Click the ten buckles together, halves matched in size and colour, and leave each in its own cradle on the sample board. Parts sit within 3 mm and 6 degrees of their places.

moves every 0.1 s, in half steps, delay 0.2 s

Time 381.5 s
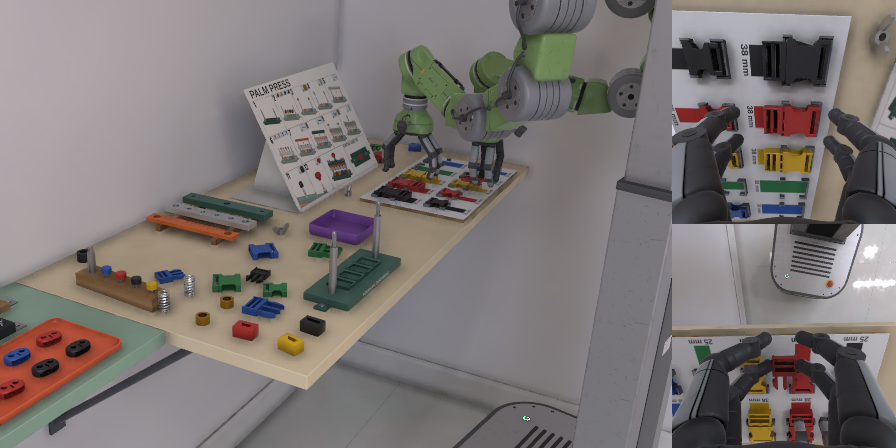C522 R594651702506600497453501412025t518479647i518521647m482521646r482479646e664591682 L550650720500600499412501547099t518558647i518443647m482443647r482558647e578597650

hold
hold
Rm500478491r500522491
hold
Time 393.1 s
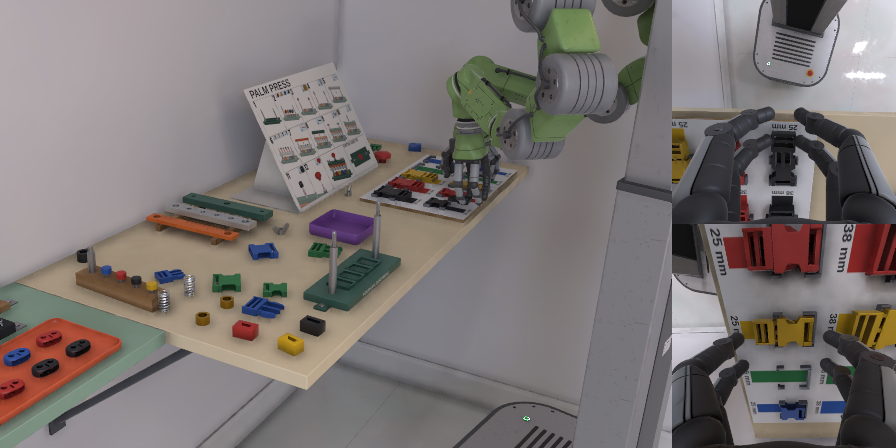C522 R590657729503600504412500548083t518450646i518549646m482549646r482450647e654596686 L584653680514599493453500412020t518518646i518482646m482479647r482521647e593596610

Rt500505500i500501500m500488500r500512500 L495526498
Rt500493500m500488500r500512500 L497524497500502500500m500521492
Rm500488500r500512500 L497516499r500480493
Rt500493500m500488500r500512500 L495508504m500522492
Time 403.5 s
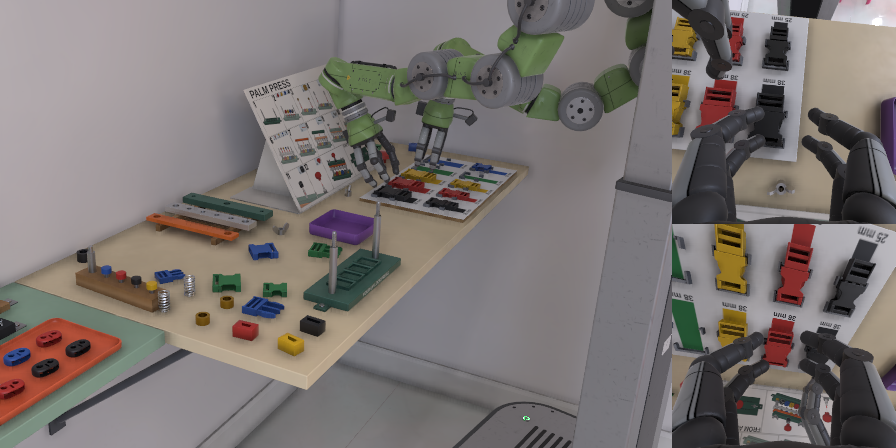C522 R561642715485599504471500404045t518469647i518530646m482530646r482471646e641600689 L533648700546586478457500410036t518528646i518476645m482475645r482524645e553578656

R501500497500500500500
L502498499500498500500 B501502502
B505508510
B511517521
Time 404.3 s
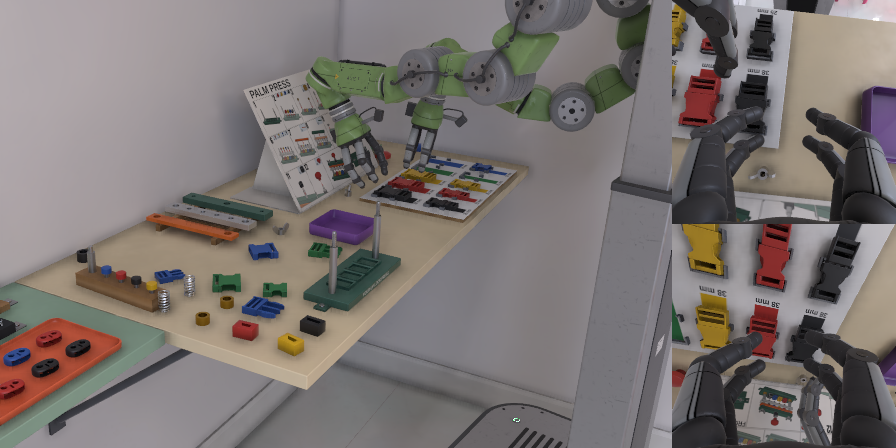C522 R547642707484599503478499403047t518469647i518531646m482531647r482469646e624600685 L520647690546587481463499407047t518532647i518469647m482468647r482531646e540578644

B533556567
B535558570
B535559571
B534558570
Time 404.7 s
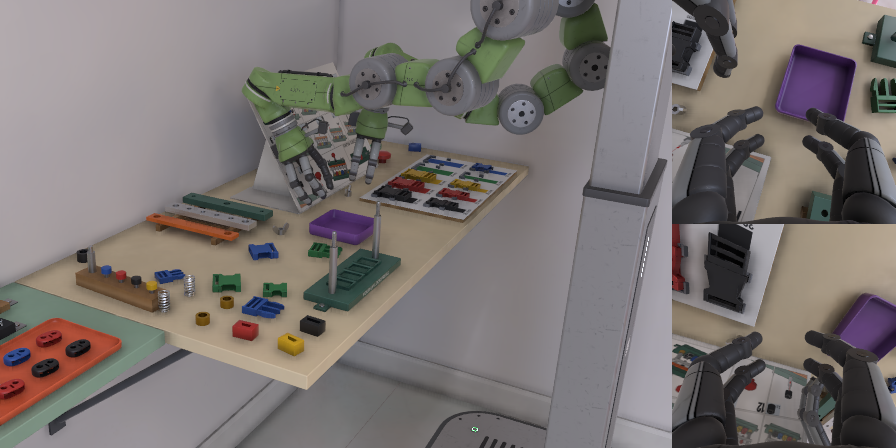C522 R510642679484599500496500400047t518469647i518531646m482531647r482469646e591600671 L487648658549587490481500402047t518532647i518469647m482468647r482531646e515578615

B533555566
B531549560
B527543553
B522536544
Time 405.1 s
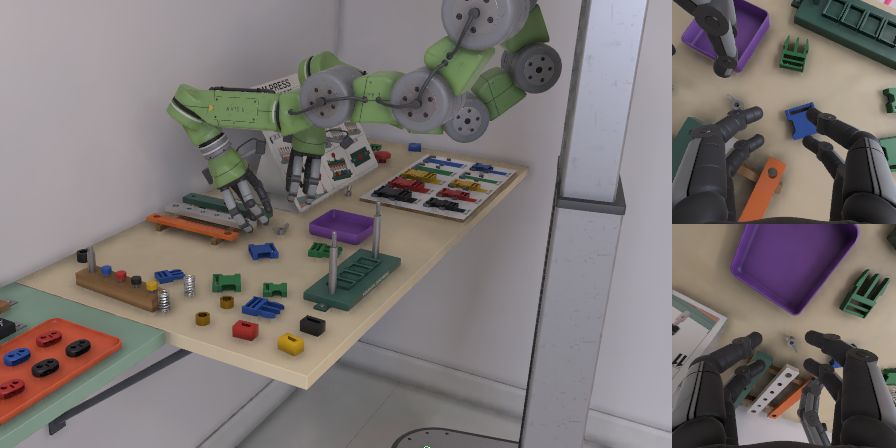C522 R479642641485599498516500401047t518469647i518531646m482531647r482469646e559600651 L460648616550586500500500400047t518532647i518469647m482468647r482531646e497578582

B517527533
B511517521
hold
hold
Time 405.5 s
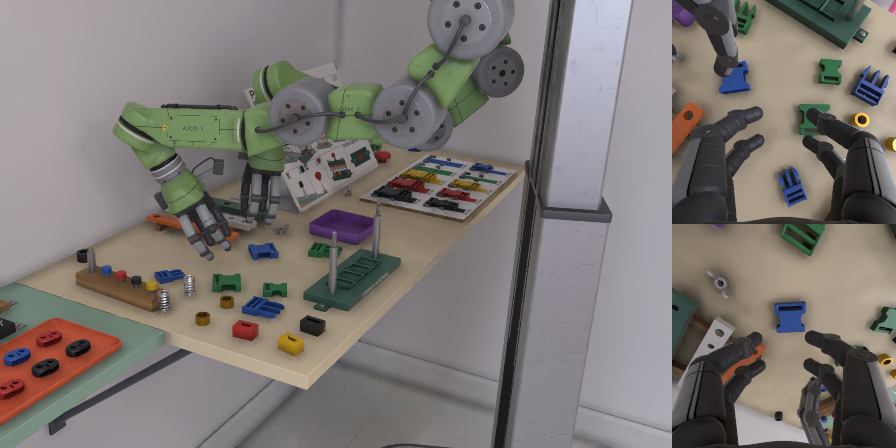C522 R463642616485599496527500404047t518469647i518531646m482531647r482469646e545600638 L448648589550586507512501401047t518532647i518469647m482468647r482531646e489578562

hold
hold
hold
hold
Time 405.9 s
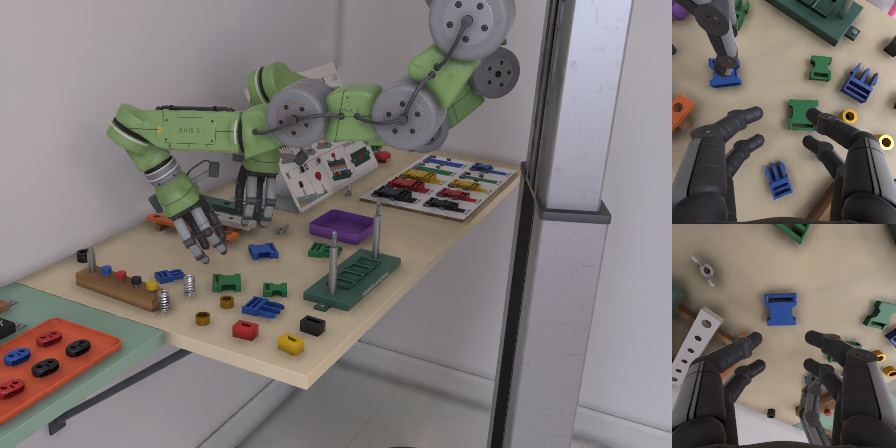C522 R464642616485599495528500404047t518469647i518531646m482531647r482469646e545600638 L448647589550587506513500401047t518532647i518469647m482468647r482531646e489578562

hold
hold
hold
hold
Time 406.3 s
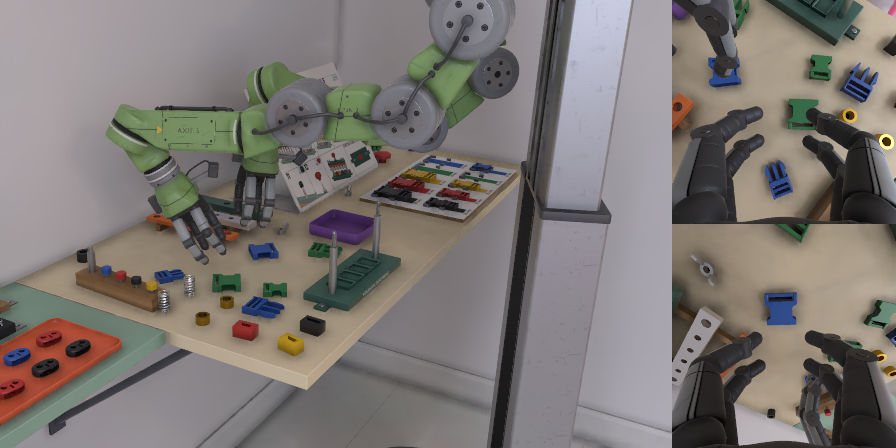C522 R463642615485599496528500404047t518469647i518531646m482531647r482469646e544600638 L447648588550586507513500401047t518532647i518469647m482468647r482531646e489578562

R506512504 L513498494
R508526506 L523498486
R510534505500502500500 L540498476500502500500
R510528505 L551498470
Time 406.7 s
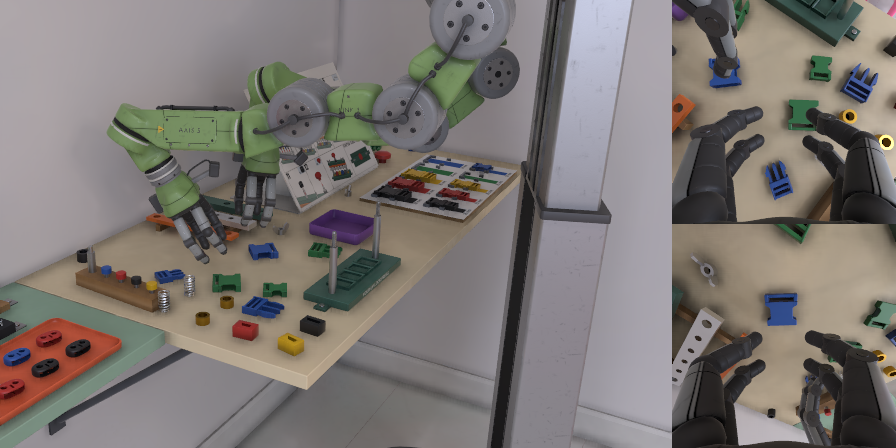C522 R464644616485599495528500404047t518469647i518531646m482531647r482469646e546602638 L449648588550587506513500401047t518532647i518469647m482468647r482531646e491578561

R510518503 L546498474
L532498483
L516498492
hold
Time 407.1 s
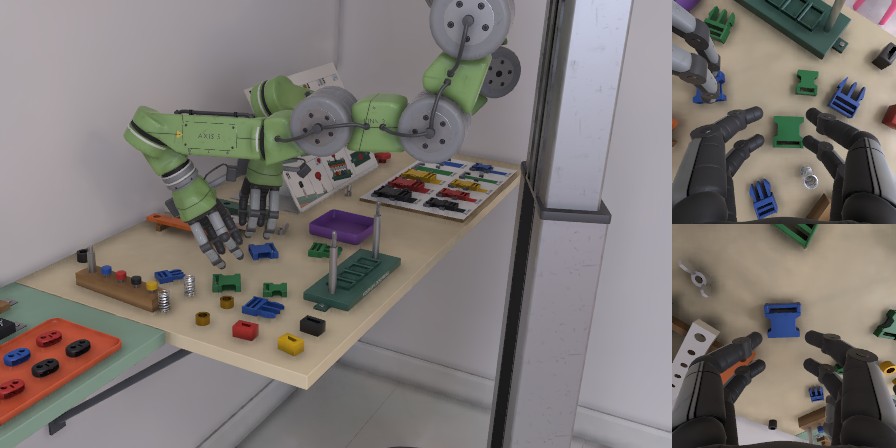C522 R465649617485599496527500404047t518469647i518531646m482531647r482469646e548603639 L457647582549587506512500401047t518532647i518469647m482468647r482531646e501580558

hold
hold
R502522499 L502524499500502500500
R502544499 L502548499
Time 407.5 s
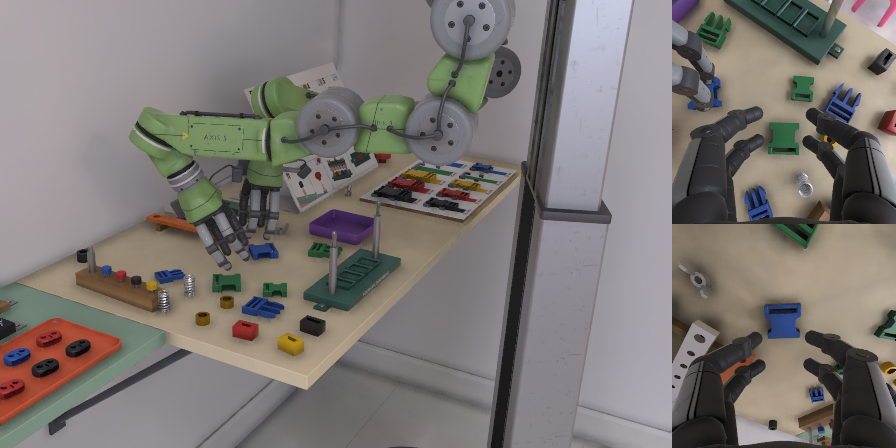C522 R465649617485599496527500404047t518469647i518531646m482531647r482469646e548603639 L458648582550587506512500401047t518532647i518469647m482468647r482531646e501580557

R500550500500498500500 L502552499
R500540500t500503500i500497500m500497500r500502500 L500540500t500497500i500503500m500503500r500498500
R500526500t500509500i500492500m500492500r500508500 L502526499t500492500i500508500m500509500r500492500
R502516499t500503500i500498500m500498500r500502500 L504514499t500497500i500502500m500502500r500498500
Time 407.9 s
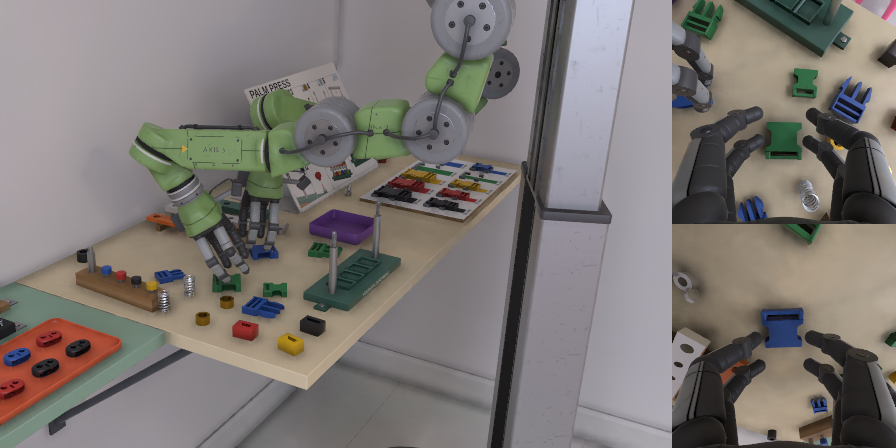C522 R465657617485599495528500404047t518469647i518531646m482531647r482469646e548606639 L458656582550586505511500401047t518532647i518469647m482468647r482531646e499586558

R502506499501500502500t500509498i500487497m500487497r500513497 L502506499t500491498i500513497m500513497r500487497
R504502501t500502500i500498500m500498500r500501500 Lt500498500i500502500m500503500r500498500
Rt500504501i500496501m500496501r500503501 Lt500496500i500504500m500504500r500496500
R502498499t500498501i500503501m500499502r500501502 L504498499t500497501i500501501m500498500r500503501
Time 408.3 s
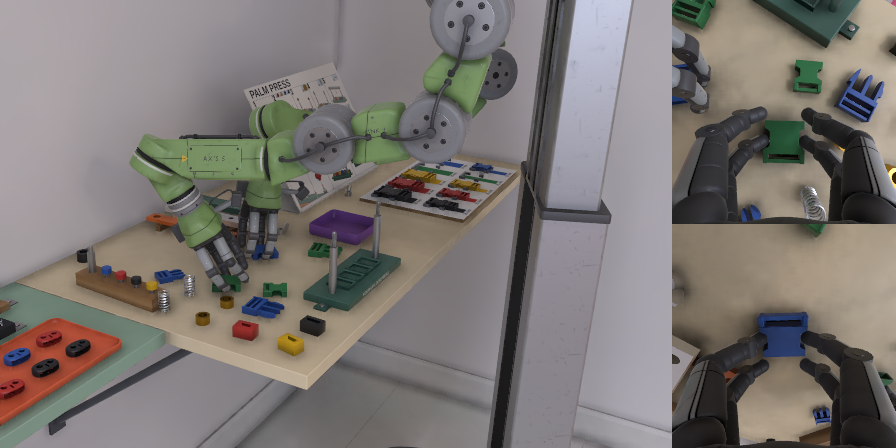C522 R465660617485599496528500404032t518476646i518524646m482522645r482478645e548606639 L458659582550587506511500401030t518523646i518477645m482476646r482524646e499587558

R502488499t500511496i500483495m500484495r500516495 L504490499t500490497i500516495m500516495r500484495
R503474501500502500500t500522490i500468485m500469485r500530486 L503478501500498500500t500480491i500531486m500532486r500468486
R509458508500514500500t500525489i500465483m500469483r500531484 L504466511500490500500t500477488i500534481m500538481r500462481
R519452519501530497500t500520492i500472487m500486492r500514493 L510462524500482500500t500489494i500516491m500530486r500470486
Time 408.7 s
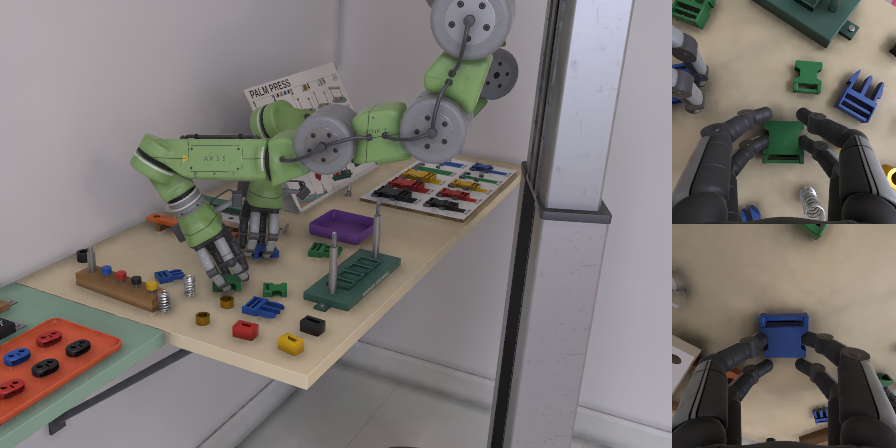C522 R465659617485599496528500404027t518478646i518522646m482514644r482486644e549606639 L458658581550587506511500401014t518516645i518486644m482478645r482522645e500586558

R531454534500554494500t500520493i500473489m500490496r500510496e503490501 L517456543500468500500t500511506i500482508m500500502r500499502e520484502
R539462546499574492500t500517494i500476491m500493498r500507498 L523456560500454500500t500512505i500481508
R545478552499584490500t500516495i500478493m500495499r500506499 L525456574499442498500i500483507r500499502
R546490554499584490500t500513496i500481494m500497499r500503499 L528456581501436497500t500505501
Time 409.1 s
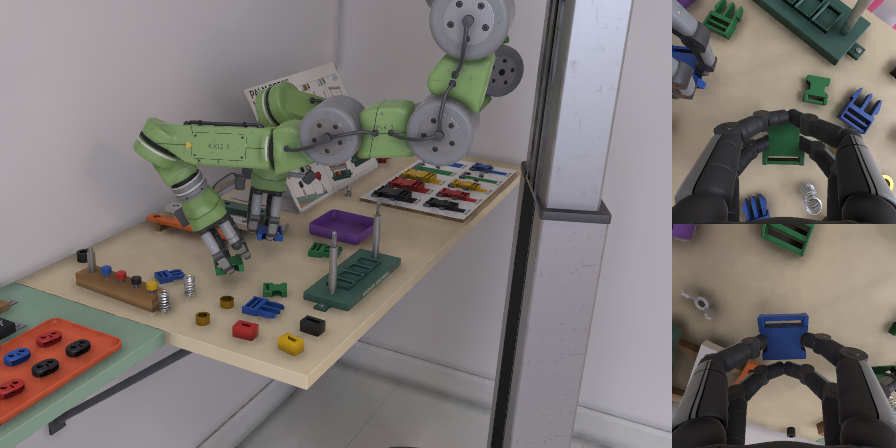C522 R469650622487599500500500400026t518479646i518521645m482505641r482494641e552603640 L460650588547587514529500404005t518513644i518492642m482478646r482522646e505582558

R546492554497584491500t500511497i500484495m500499500r500500501 L528456581502438499500t500501501m500504500r500497500
R545488552497584491500t500508498i500488497m500503502r500496502 L526458576502442499500
R546480554495584491500t500506498i500491498m500506502r500494502 L521466561502452499500m500505499r500496499
R543474551494580494500t500505498i500494498m500507502r500493502 L515476544502466499500r500495499
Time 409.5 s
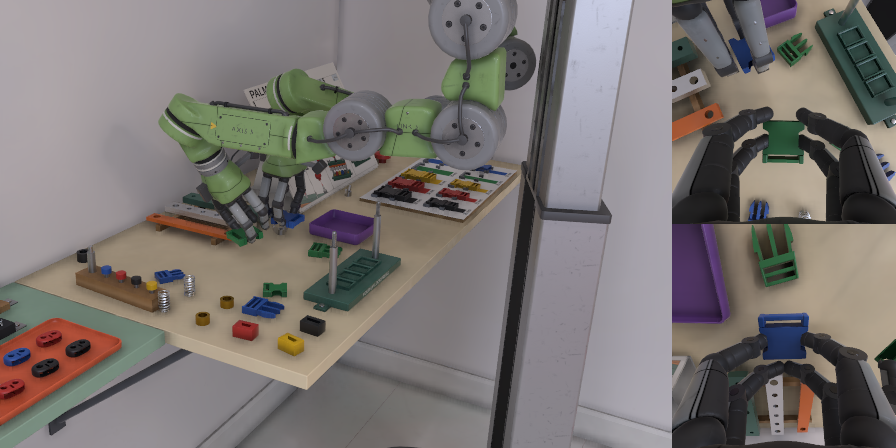C522 R479647633494600503442499418026t518479646i518521646m482506642r482493642e558599642 L465641605537587533567500425025t518521646i518480646m482478648r482522648e516581557

R535476541496566495500t500504499i500495499m500507502r500493502 L508486523502482499500r500495498
R524484528497544497500m500505502r500495502 Lm500505498r500494498
R511492513499522498500t500506498i500491498m500499500r500501500 L502500499m500506498
Rt500508498i500489497m500496499r500504499 Lr500494498
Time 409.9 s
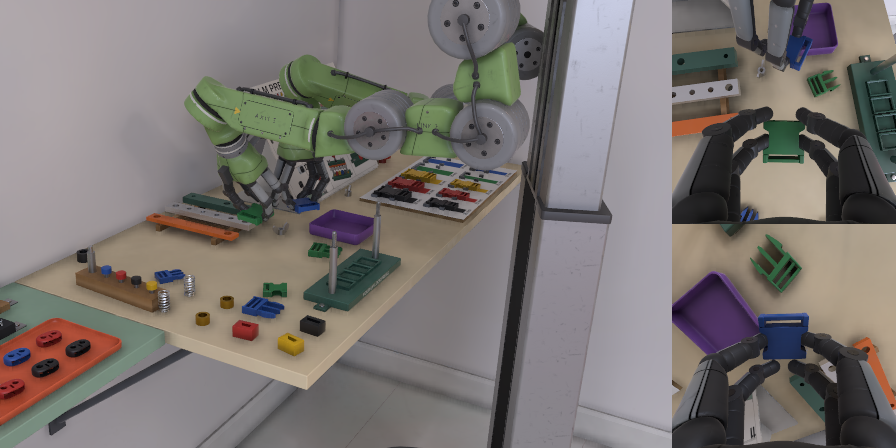C522 R487643643500600500409500458028t518478647i518522646m482514645r482485645e563593642 L468636614529587540581500441024t518520647i518480647m482478648r482522648e520580557

R502498499t500507498 Lr500493498
Ri500490497m500499499r500502499 Lm500507498
Rt500505498i500492498m500502500r500498500 Lr500493498
Rt500504499i500494498m500504501r500496501 Lr500492497 B500497495
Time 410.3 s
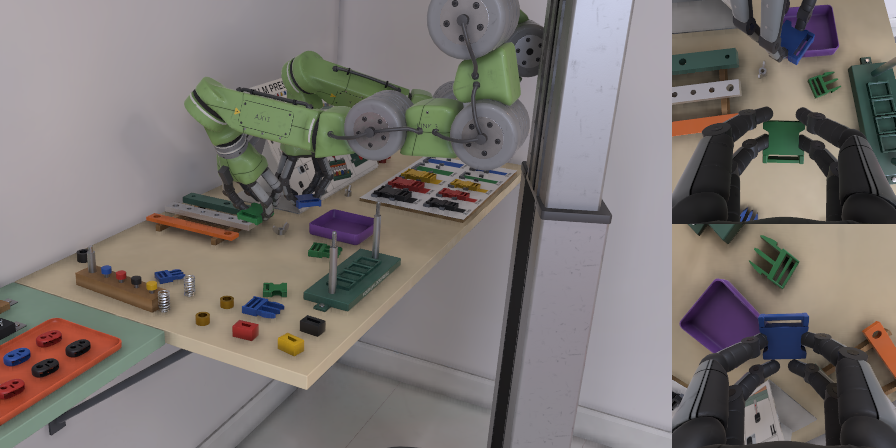C522 R488642644500600500407500463027t518479647i518522646m482511644r482488644e564593642 L468637613529587540581500441024t518520647i518480647m482478647r482522647e520580557

Lm500508497 B499492487
Rt500506499i500492498m500500501r500499500 Lr500492497 B499486476
Rt500508498i500489497m500497499r500503499 Lm500509497 B498480466
Rm500496499r500504499 Lr500491497 B497473456
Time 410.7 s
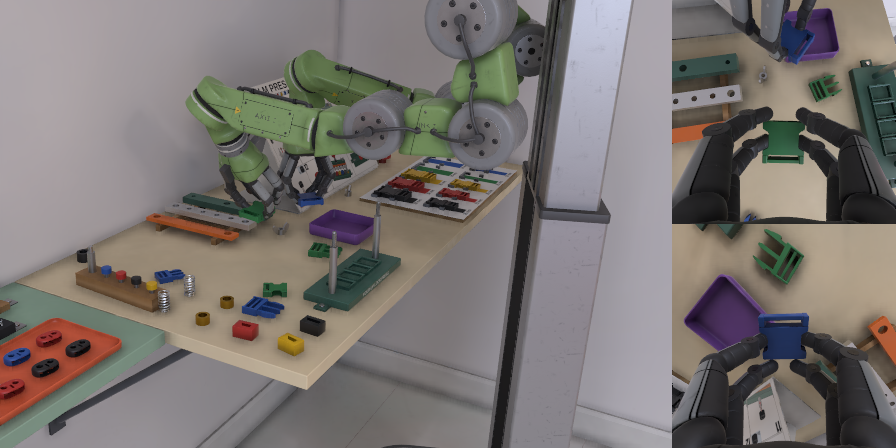C522 R490642649500600501406500466028t518478647i518522646m482514645r482485645e566593645 L469637619531586540579500438024t518520647i518480647m482478647r482522647e519580562

Rt500506498i500490497m500498499r500502499 B496468448
Rt500505498i500492498m500501500r500499500 Lm500509497r500490497 B496464441
Rt500504499i500494499m500504501r500496501 Lm500510497 B495461434
Rt500503499 B494456427
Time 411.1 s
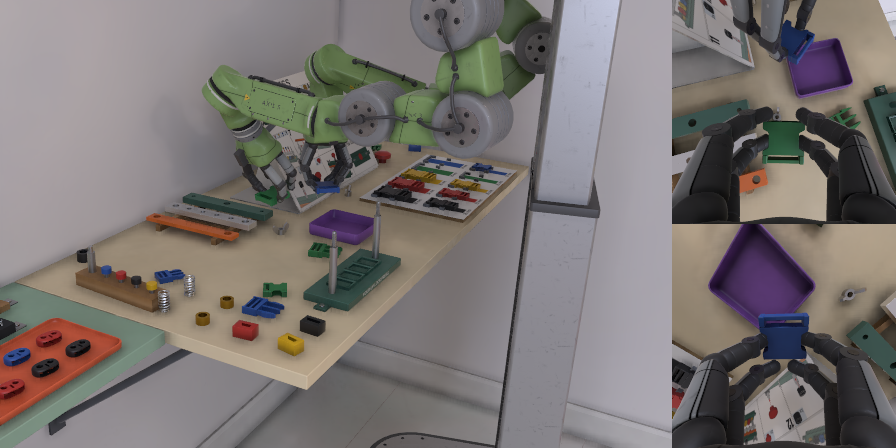C522 R502642673500600500402500480028t518479647i518522646m482512644r482487644e577593658 L477637647536587534569500427024t518520647i518480647m482478647r482522647e519580582

Rt500504499i500493498m500502501r500498501 B493454422
Rt500506499i500491498m500499500r500501500 Lr500489497 B492452419
Rt500506498i500490497m500497499r500503499 Lm500511497 B492451417
B492449416
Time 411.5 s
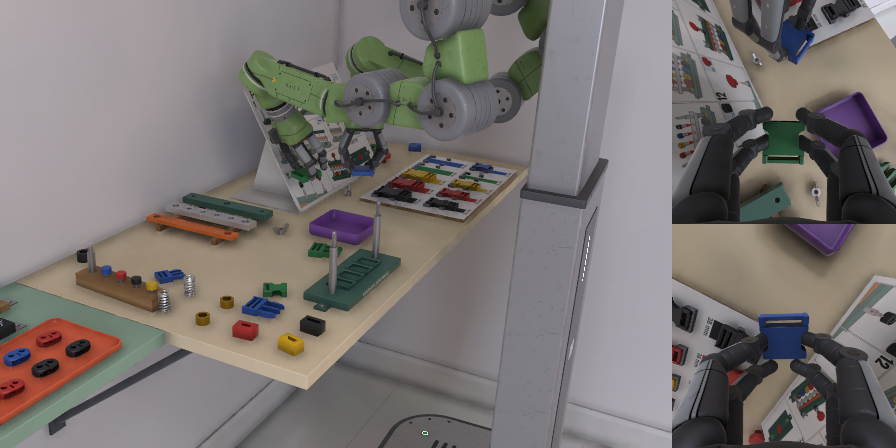C522 R528642706500600500400500502028t518478647i518522647m482515645r482485645e597593674 L498637685543587526551500414024t518520647i518480647m482478647r482522647e524580613

Rt500505498i500492498m500499500r500501500 Lr500488497 B493450417
Ri500493498m500502501r500498501 Lm500512497 B493451418
B493453420
B493455424
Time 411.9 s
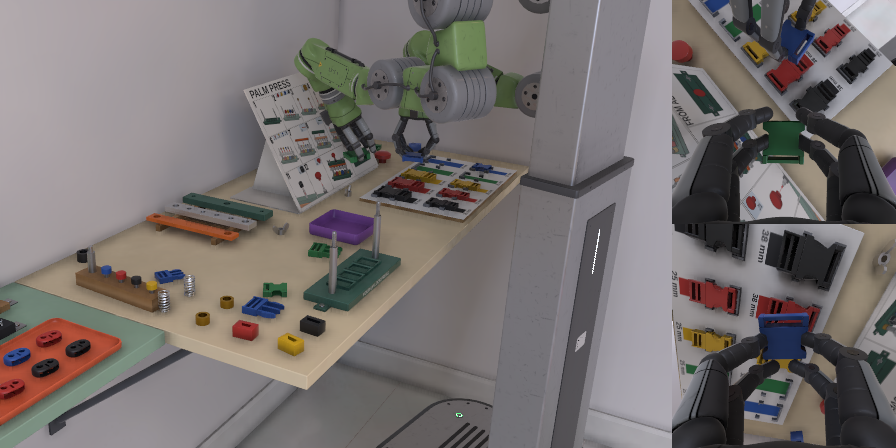C522 R563642734500600500404500526028t518478647i518522646m482513645r482486645e623593686 L529637722548587514529500404024t518520647i518480647m482478647r482521647e537580645

Lm500513496r500487496 B494458430
Ri500492498m500499500r500501500 B495462436
Rm500499499 B496466443
Rr500501499 B496471451
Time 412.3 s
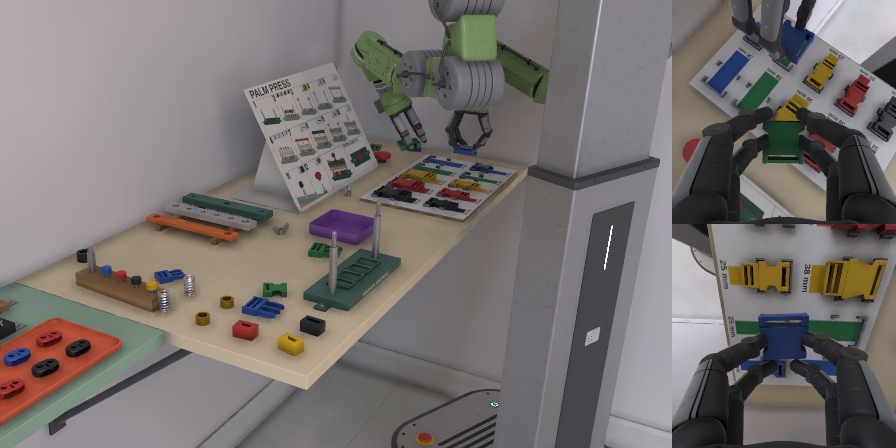C522 R599642750500600500411500546028t518478647i518522646m482514645r482485645e647593691 L563637745550587504508500400024t518520647i518480647m482479647r482521647e554580669

Lm500514496r500486496 B497476461
B498482470
Rt500506498i500491497 Lm500514495 B499488479
Rt500507498i500489497m500498500r500502500 B500494490
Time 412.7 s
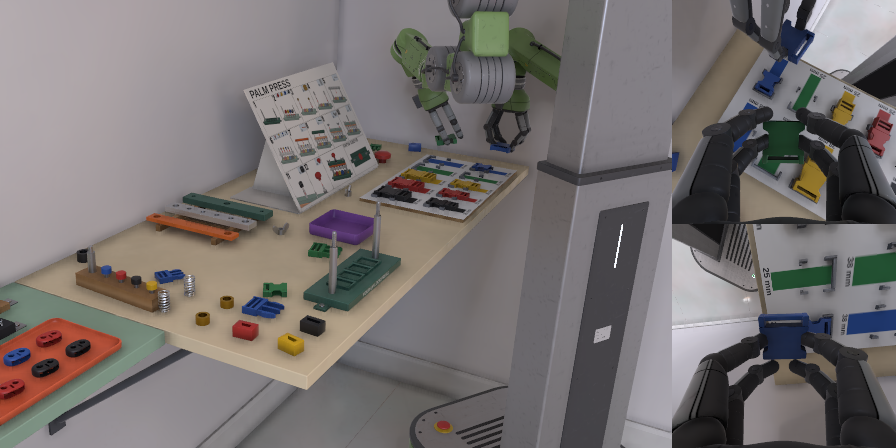C522 R620642756500600500417500556028t518478647i518522646m482513644r482486644e661593692 L584637756550587498496500400024t518520647i518480647m482479647r482521647e566580681

Lr500485495
Rm500498499 Lm500514495
Ri500490497 Lm500515495
Rt500506498i500491497m500501500r500499500
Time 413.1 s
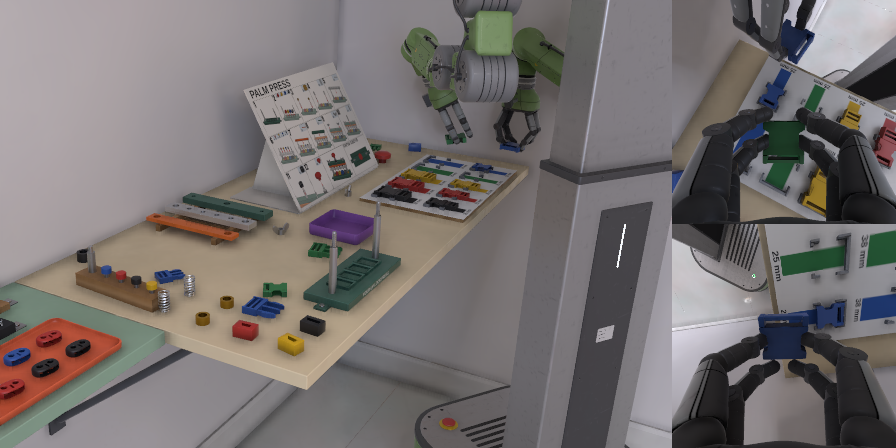C522 R623642757500600500418500558027t518478647i518522646m482511644r482488644e663593692 L587637757550587497494500400024t518520647i518480647m482479647r482521647e568580682

Rt500505499i500492498m500503501r500498501 Lr500484495
hold
Lr500484494
Rr500499500
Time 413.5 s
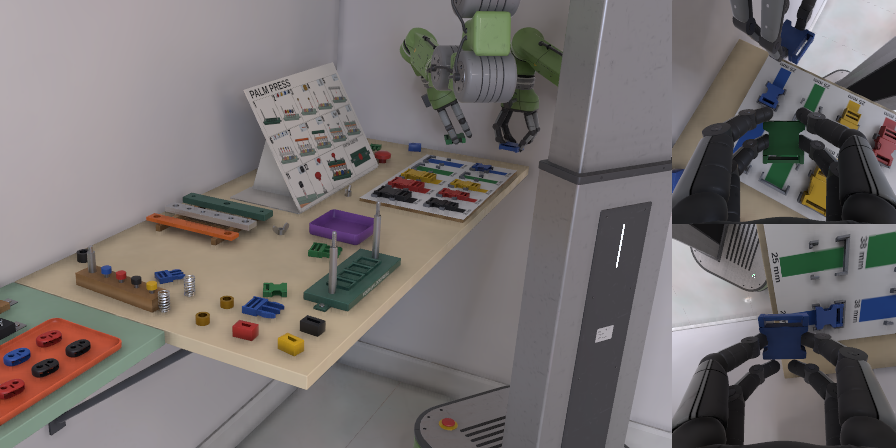C522 R623642757500600500418500558028t518478647i518522646m482513644r482487645e663593692 L587637757550587497495500400024t518520647i518480647m482479647r482521647e568580682

Rt500505499i500493498m500501501r500498500 Lm500516495r500483494
Rt500504499i500494498m500502501
Rr500498500 Lm500516494
R497500499500504500500 L497502499500504500500t500502500i500498500m500514494r500485494
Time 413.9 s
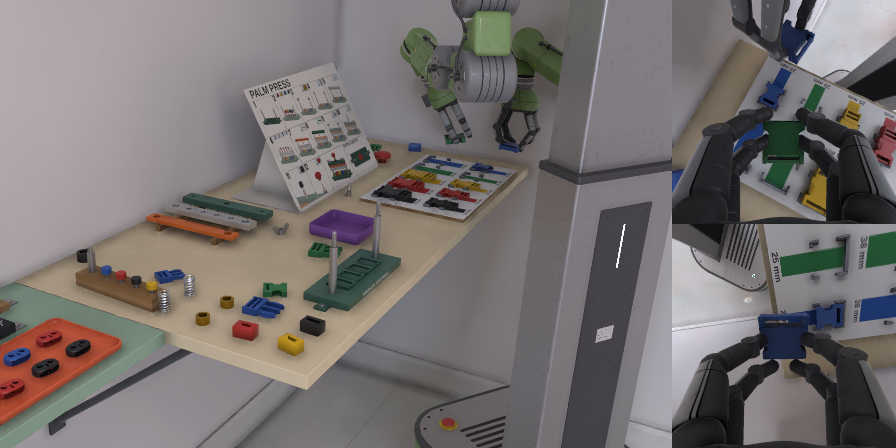C522 R623642757500600500418500558028t518478647i518522646m482515645r482485645e663593692 L587637757550587497495500400024t518520647i518480647m482479647r482521647e568580682

R487502505502514499500 L483514500500514500500
R470506510504530499500t500505498i500493498m500499499r500501500 L463530502500526500500
R448512520503550497500t500506498i500492498m500498499r500502500 L438552504500544500500m500514495r500486495
R437514526504560494500i500491497m500497499r500503499 L425564504500554500500
R444512521505550496500t500507498i500489497m500496499r500504499 L436552503501548502500r500487495
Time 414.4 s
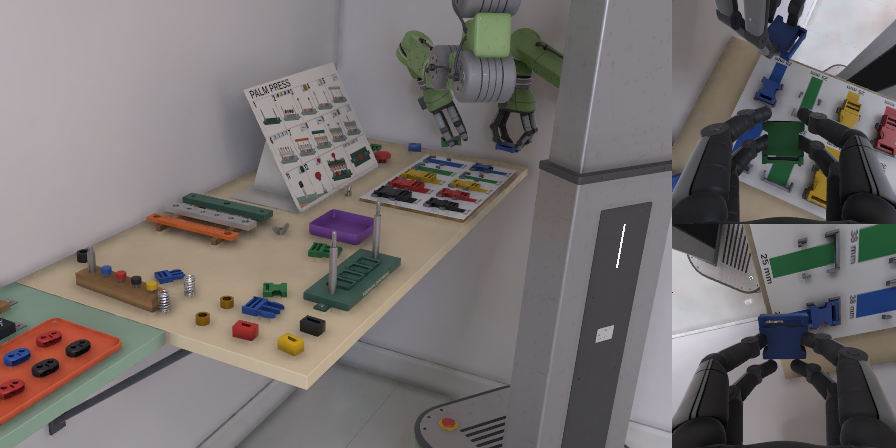C522 R619643758501600501428500570028t518478647i518522646m482514645r482484645e660592697 L582641757549586490481500402028t518522647i518478647m482478646r482521646e565581690

R464506512504534499500m500497499 L458532500503532501500
R485502501i500490497m500499500r500501500 L482514496503516501500
R499498496t500506498i500491497m500501500r500499500 Lm500514496
Rt500505499i500492498m500502501r500498501 Lr500487496
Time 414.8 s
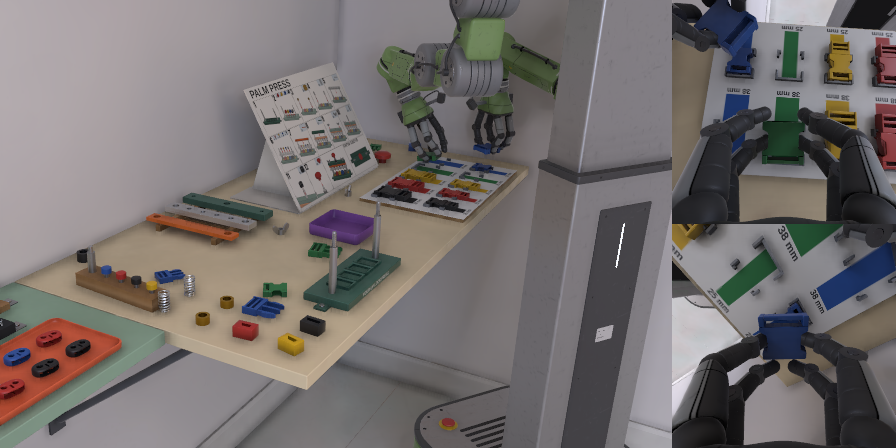C522 R609646763505600502454501589027t518478647i518522646m482511644r482488644e655591702 L570651758545586476453500412028t518522647i518478647m482478646r482521646e561582699

Ri500493498m500503501r500497501 Lr500488496
hold
hold
R498500501t500504498i500494498m500502500r500498500 L499500503
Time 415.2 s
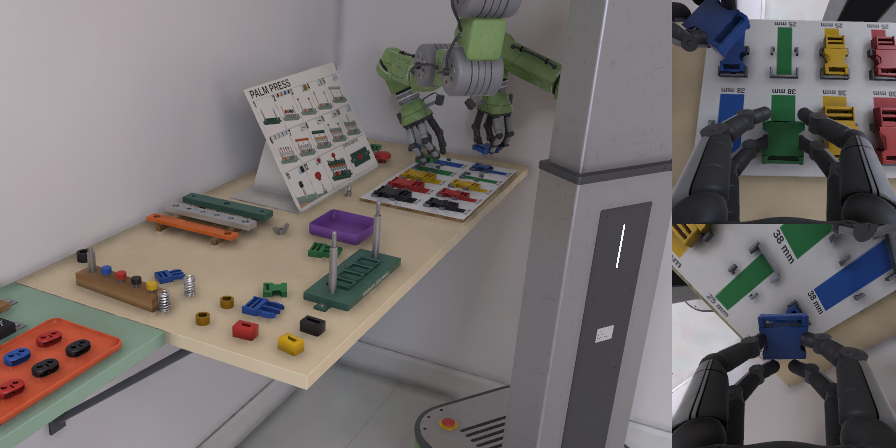C522 R609645763505600503454500589028t518478647i518522646m482513645r482486645e655591702 L570651757544586476452500412028t518522647i518478647m482478646r482521646e561582699

Lm500513496
Rm500501500r500499500
R501498497500502500500t500507498i500490497m500496499r500504499
Rt500511497i500484495m500491497r500509497 Lr500489497
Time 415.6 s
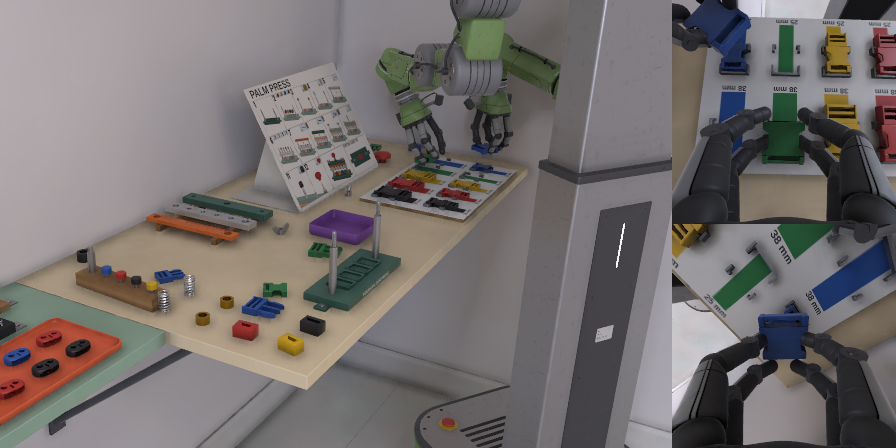C522 R609646763505600503454500589028t518478646i518522646m482515645r482484645e655591702 L569651758544586476452500412028t518522647i518478647m482479646r482521646e561582699

R500498500500500500500t500514496i500480493m500487495r500513495 L499500498
R502500499500488500500t500513496i500482494m500491497r500509497 L499508498
R504500499500474500500t500510497i500484495m500499500r500502500 L499520498m500512497
R508498499500452500500t500507498i500488497m500504502r500496502 L499524498501500502500
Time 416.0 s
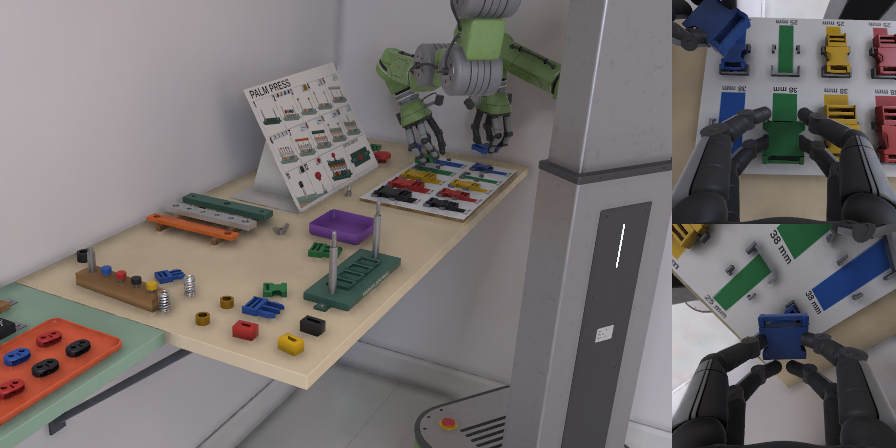C522 R609646763505600502453500589026t518479646i518522646m482506642r482493642e655591703 L569652758544586476452500412028t518522647i518478647m482479646r482522646e561583699

R513498500500430500500t500505499i500491498m500506502r500494502 L497520499t500501500i500499500m500511497r500490497
R515500501500416500500t500504499i500493498m500507502r500492502 L496512499t500506500i500494500m500505498r500496498
R515500501500414500500t500503499i500495499m500507502r500493502 Lt500512500i500488500m500497498r500504498
R513498502500414500500i500496499m500506502r500494502e505524496 Lt500514500i500485500m500490499r500510499e499498503
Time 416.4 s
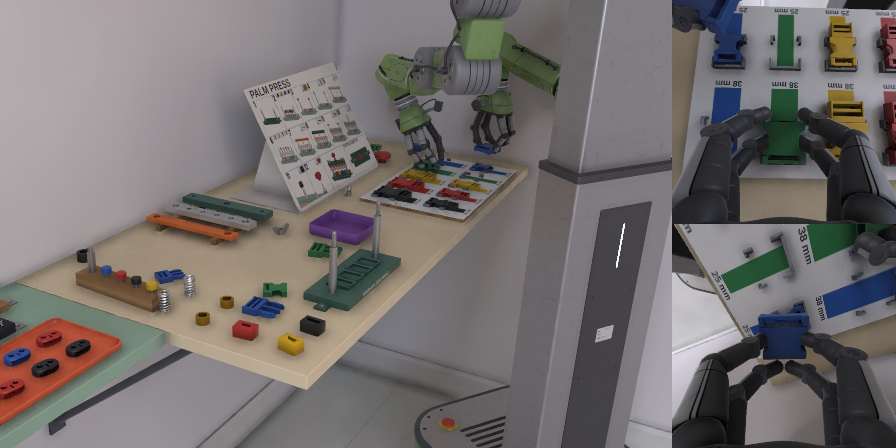C522 R610646764503600504423500564028t518478647i518522646m482510644r482489644e657594701 L569656758544587476452500412029t518523647i518477647m482479647r482522646e560585700

R511498502500412500500t500504499i500495499m500503501r500498501 L497500499i500489500m500487499r500512499
R512500504500412500500t500506498i500491497m500498499r500502499 Lm500487501r500512501
R514498504500414500500t500508498i500489497m500495498r500505498 Lm500490501r500509501
R515500501501414497500m500495498r500505498
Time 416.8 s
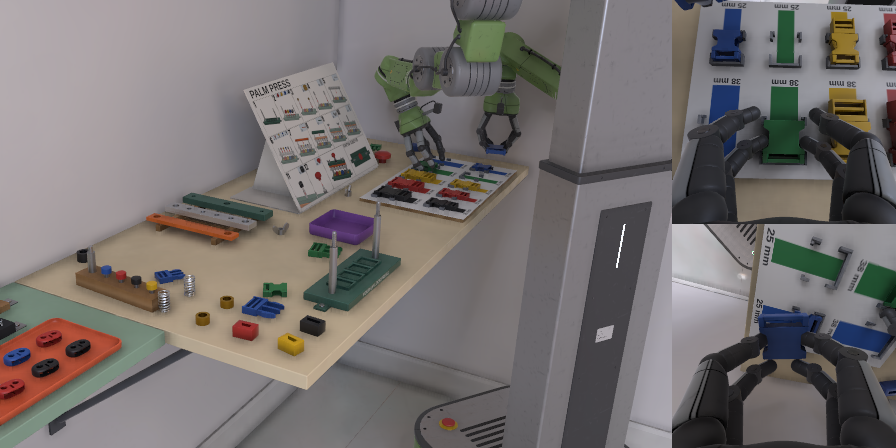C522 R613646764500600505400500506028t518478647i518522646m482516645r482483646e658598700 L569657758544587476452500412058t518537647i518463647m482469645r482532645e560584700

R515498501501414497500m500496499 Lr500503501
R513498502500412500500t500506498i500490497m500499500r500501500 L501490497r500502501
R513500502500412500500i500491498m500502501r500498501 L502476499t500501500i500499500r500503501
R514500504500412500500t500504498i500493498m500504501r500497501 L511464502500492500500t500507500i500494500m500494500r500507500
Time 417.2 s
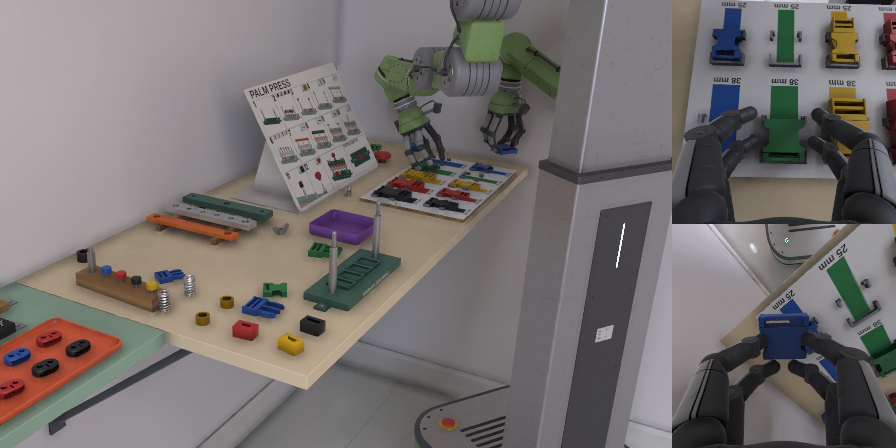C522 R616646765498600505416500446027t518479647i518522646m482511643r482488644e659601699 L569657758544587476452500412060t518538647i518462647m482462646r482538646e560584700

R514498504500414500500t500504499i500494498m500504501r500496501e498504505 L527456505500478500500t500512500i500488500m500488500r500511500e508492480
R513498502500414500500i500493498 L549466508499456498500t500512500i500487500m500488500r500511500
R513498500500414500500t500506498i500490497m500498499r500502499 L571484516499436498500i500491500
R511498501500428500500t500509497i500487496m500494498r500506498 L585498520499424498500m500496500
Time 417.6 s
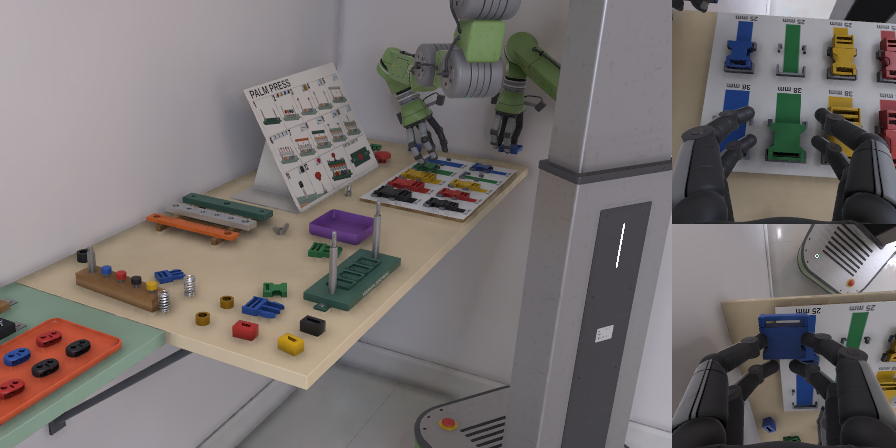C522 R619646766495600502464500407028t518478647i518522646m482514644r482485645e659602700 L572649760546587482462500407076t518547647i518454647m482454647r482546647e562583695

R509498501502448499500 L589498520500422500500
R504500501502470499500 L575498516502434499500
Rt500508498i500488496m500499500r500501500 L553498512501452497500
Rt500507498i500489497m500502501r500498501e496510508 L528500507501472497500
